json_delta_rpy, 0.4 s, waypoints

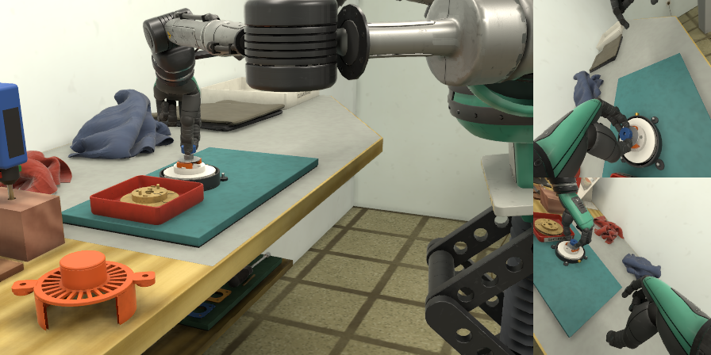R 429 -218 179, 0 1 -100, 99 16 0, 44, tips 15 6 125, 15 87 125, 7 43 74, -10 40 66, -22 39 60. L 559 23 88, 3 1 -100, -29 96 0, 17, tips 16 -30 124, 24 -62 126, 7 -63 126, -11 -43 56, -22 -42 51. Base. Camera 170 1010 339, 24 -93 -28, -97 -24 -2

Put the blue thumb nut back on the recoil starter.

{"right": {"position": {"x": 0.4, "y": 0.5, "z": 0.2}, "thumb": {"thumb_x": 0.0, "thumb_y": 0.3, "thumb_z": 0.0}, "index": {"index_x": 0.1, "index_y": 0.2, "index_z": -0.1}, "middle": {"middle_x": 0.0, "middle_y": -0.1, "middle_z": -0.3}, "ring": {"ring_x": 0.0, "ring_y": -0.1, "ring_z": 0.0}, "little": {"little_x": 0.2, "little_y": 0.0, "little_z": 0.0}}, "left": {"position": {"x": 2.3, "y": 2.4, "z": -0.9}, "rotation": {"roll": -0.3, "pitch": 0.4, "yaw": -47.4}, "grip": 0.03, "thumb": {"thumb_x": -0.8, "thumb_y": -12.2, "thumb_z": -3.3}, "index": {"index_x": -1.5, "index_y": 7.6, "index_z": -2.3}, "middle": {"middle_x": -0.3, "middle_y": 7.9, "middle_z": -3.0}, "ring": {"ring_x": -0.2, "ring_y": -0.2, "ring_z": -0.1}, "little": {"little_x": 0.6, "little_y": 0.5, "little_z": 0.3}}, "base": {"forward": 0.1, "left": 0.3, "turn_left": 0.0}}
